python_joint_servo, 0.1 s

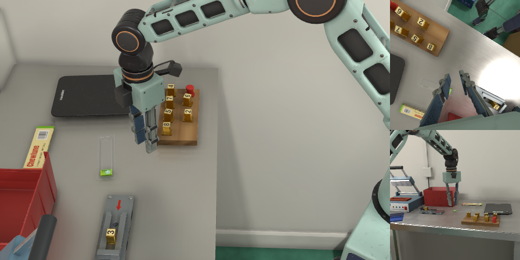R joints -7 38 12 80 -8 63 -55, 580 145 997, -1 0 -100, -97 25 1, 28. Torso joints 372. Camera -2 787 1829, 42 -60 -68, -83 -56 -1
arm.servo_j([-0.122, 0.665, 0.209, 1.405, -0.145, 1.099, -0.966])
arm.gripper.move(0.028)
torso.move(0.372)

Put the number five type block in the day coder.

arm.servo_j([0.002, 0.685, 0.247, 1.361, -0.179, 1.132, -1.262])
